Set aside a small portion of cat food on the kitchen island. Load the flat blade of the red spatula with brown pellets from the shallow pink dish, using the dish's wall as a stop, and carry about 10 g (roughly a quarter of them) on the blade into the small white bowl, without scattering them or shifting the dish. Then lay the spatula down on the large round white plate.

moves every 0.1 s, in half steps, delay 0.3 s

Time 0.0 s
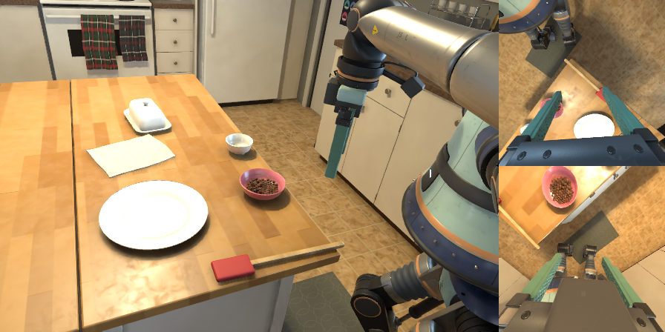C533 R570590445500600500537500593080e606539506 L547582384499600500463500407080e572527316

hold
R506500511
R514500528
R526500555
R537500580
R546500594
R550500600e583520569
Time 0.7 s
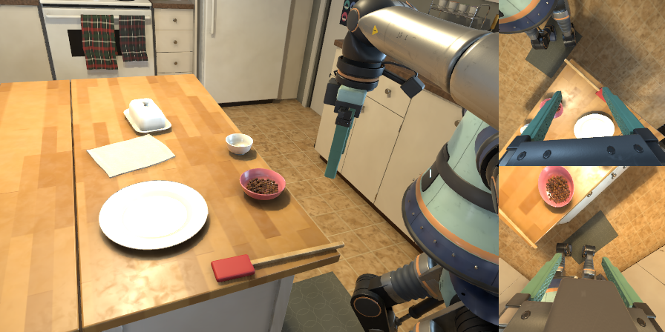C533 R572590449500600500537500593080e608539508 L547582384499600500463500407080e572527316

R549500598e588520563
R548500595
R539500580
R529500563
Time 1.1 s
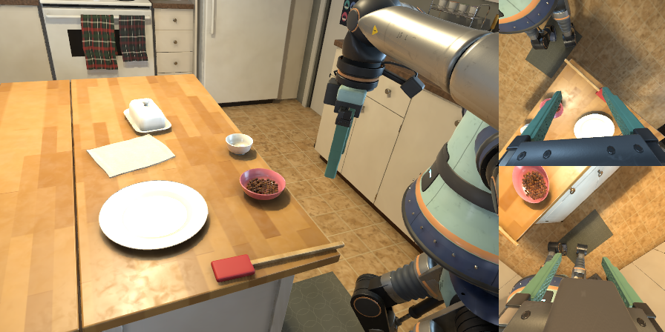C533 R584590472500600499537501593080e627545526 L547582384499600501463500407080e572527316

R516500533
R507500514
hold
hold
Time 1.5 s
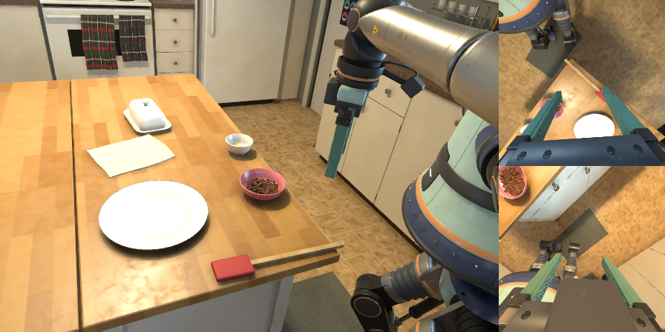C533 R590590485500600499537501593080e638549532 L547582384499600500463500407080e572527316

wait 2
L499500502
L499500506504498502500
L498498510505496502500
L496498514507496503500e508494501
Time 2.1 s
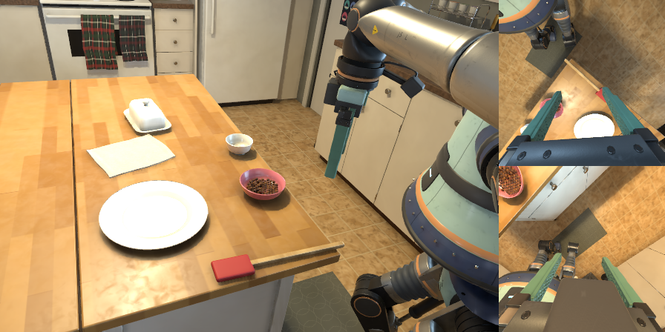C533 R590590486500600500537500593080e640550533 L547582384499600500463500407080e572527316

L495498517509494504500e511490500
L495496522510494507500e511492500
L494494524512492507500e511490500
L492492527515490506500e513490499
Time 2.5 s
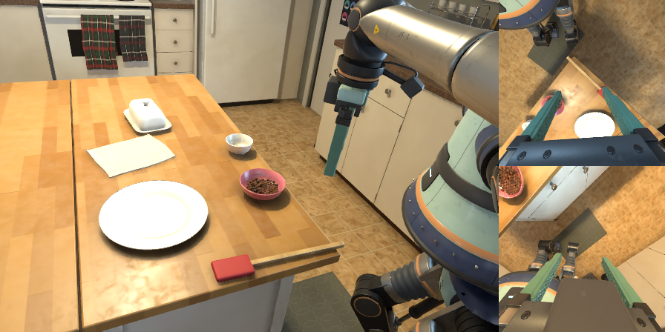C533 R590591485500600500537500593080e640550533 L547581386497600504465503406080e573526317

L490490533518490508500e516488498
L489488535520488509500e518488499
L488486536523488508500e519486497
L488482538525486509500e521486498
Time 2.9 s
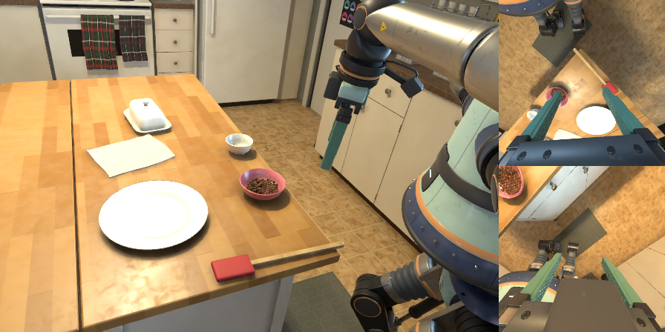C533 R590590485500600500537500593080e640550533 L545580391492599512471510405080e575524317

L484478541526484509500e523484497
L484472541528484510500e527484499
L482466542530484511500e530484496
L480460541534482513500e532486497
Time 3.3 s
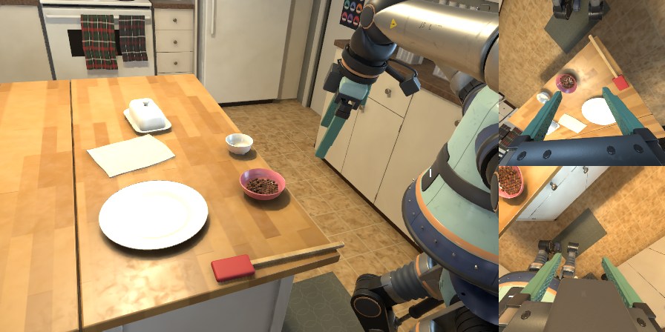C533 R590590485500600500537500593080e640550533 L542576400483594529480526406080e580520316

L480454541536482512500e535486496
L479446539539482511500e537486495
L478438534541482511500e540486493
L476430531545482513500e543486492
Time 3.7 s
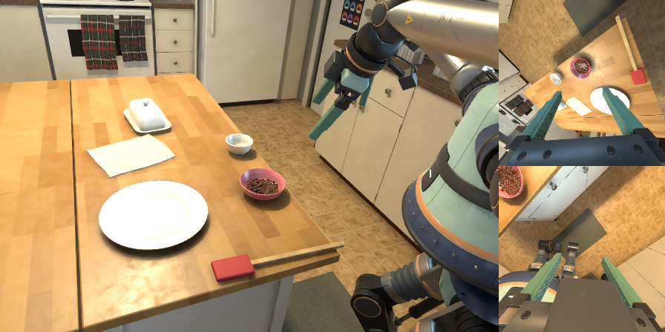C533 R590591486501600500537500593080e640550533 L538569409471583547488546412080e587516316

L468418519547482516500e545492487
L454412486543484526500e540510469
L443422455532488536500e529530454
L444444438520492539500e513544447
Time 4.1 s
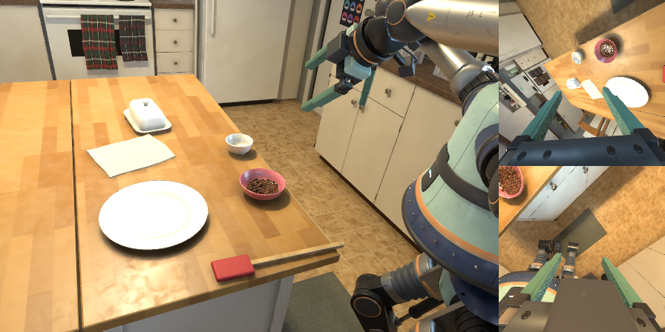C533 R590590485500600500537500593080e640550533 L534557415459565564494568427080e594514315

L452462440510496537500e505548450
L459468445506498536500e503548453
L466472448506498536500e500554456
L473478453507500534500e496556459
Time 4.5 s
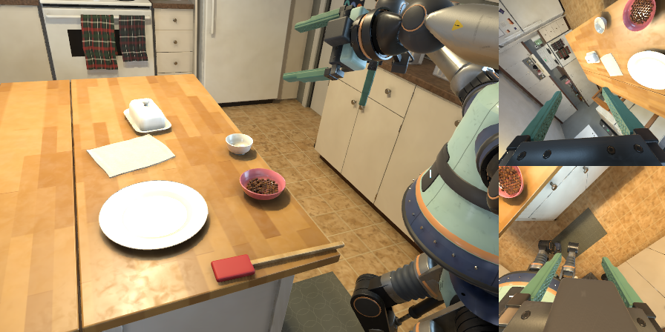C533 R590590485500600500537500593080e640550533 L524541408441536572481581444080e599520306

L478482460506504536500e495560463
L487486470504506535500e490560467
R500500500 L495492481504508535500e486564472
L504494491504510537500e482566477
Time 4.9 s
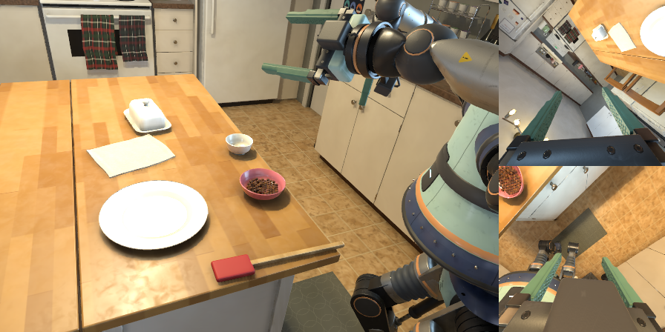C533 R590590485500600500537500593080e640550533 L516534396434513574458575450080e598535294

L515494500504514537500
L528492510504520537500
L543496521503526538500e478564490
L558506532501530538500e477564492
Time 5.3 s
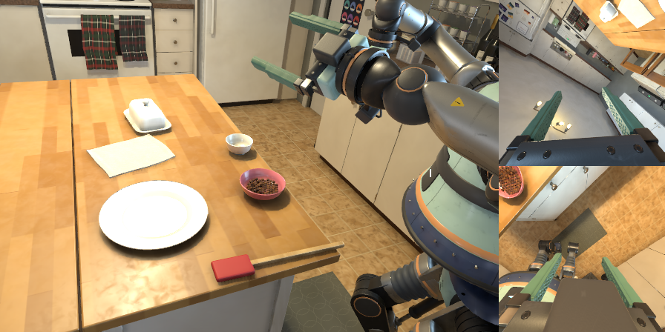C533 R590590485500600500537500593080e640550533 L515533392437495578439565455080e596546290

L573520543498536539500e469562502
L581530549494540539500e468552503
L589542552488542536500e466542507
L596556555485544535500
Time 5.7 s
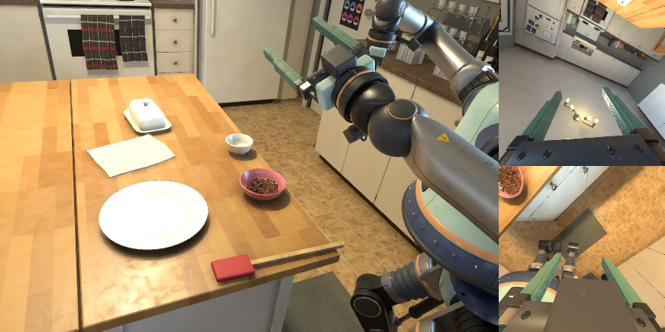C533 R590590485500600500537500593080e640550533 L526533398460477589414542472080e590562288

L601568553480544535500e457542518
L603580549478544536500e456536520
Re501498498 L602592542473546536500e456522525
L599604537468546538500e452514529
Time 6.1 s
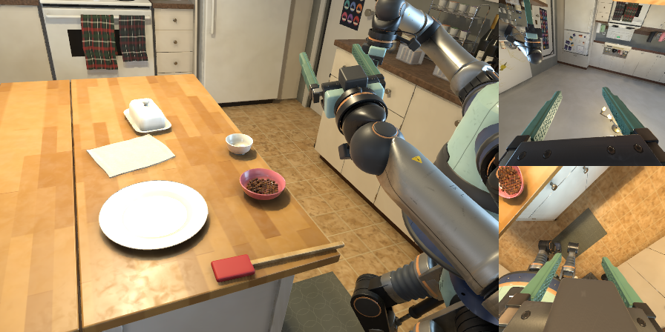C533 R590590485500600500537500593080e640550533 L543541408492478597402519496080e584570290

L593614528463544540500e454512530
L582620516461542540500e452508534
L566624503460538541500e457502534
L549626493457536544500e456496535
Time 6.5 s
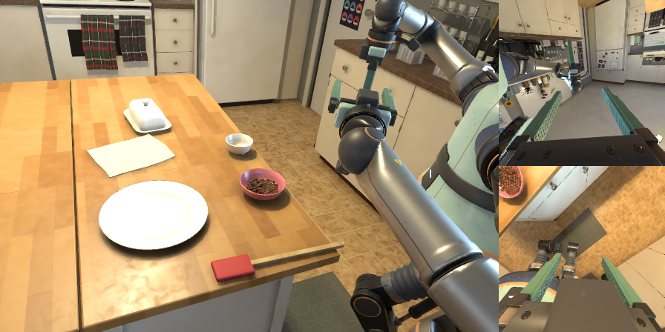C533 R590591485500600500537500593080e640550533 L564560417527500596404494527080e574575295

L533626484456534546500e457490538
L515622476456530546500e460486541
L497614468455526548500e463482540
L479604463456522551500e465476539
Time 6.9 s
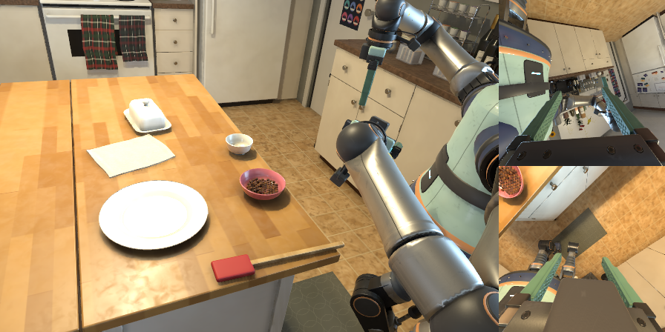C533 R590590485501600500537500593080e640550533 L579587419548538579421479558080e565576302

L461594459457518553500e469472541
L447580457459516554500e472468540
L436562457462512551500e477468538
L427548457464510552500e479470532
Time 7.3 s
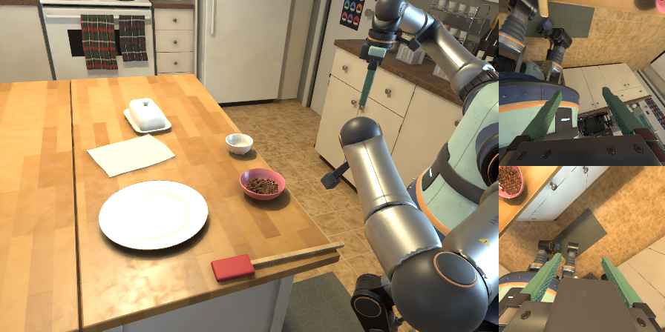C533 R590591485501600500537500593080e640550533 L579612413540576551443478579080e557573311

L420534458466508553500e481470538
L420518463470506553500e486464533
L418506464472506553500e488462532
L419496465472504549500e489464535
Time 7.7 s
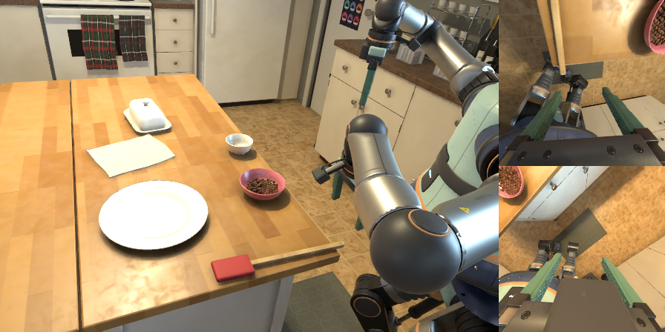C533 R590590485500600500537500593080e640550533 L566626403509597523459483589080e552566318

L425490463474500545500e493464536
L434488462475498542500e494468533
L444484463477496538500e495470531
L452482466478496534500e495472531
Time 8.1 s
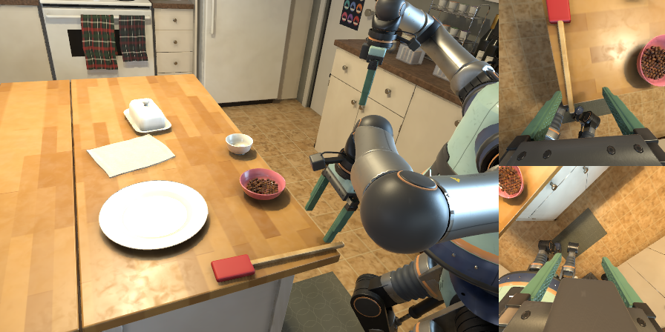C533 R590590485500600500537500593080e640550533 L548628395473596502468489594080e549559325

L455478469481496533500e497474527
L457474473483498530500e500476524
L464474478486498527500e501478522
L469474482489498526500e500480520
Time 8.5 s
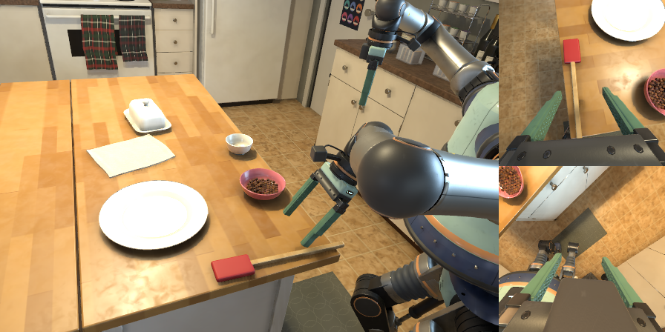C533 R590590485500600500537500593080e640550533 L535625387447583485468496595080e548552331

L472476483490498522500e501482518
L478476486492498518500e503484514
L483480488493500516500e501488512
L486484492494500513500e500492509
